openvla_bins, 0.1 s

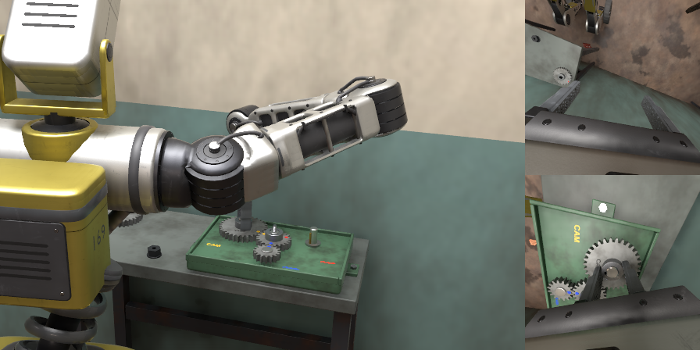R -38 93 1241, -3 93 36, -17 -36 92, 36. L -577 -203 1137, -4 94 35, -99 -7 8, 110. Base. Camera 1385, 4 -94 -35

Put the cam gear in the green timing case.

128 128 128 128 128 128 119 128 128 128 128 128 128 255 128 128 128
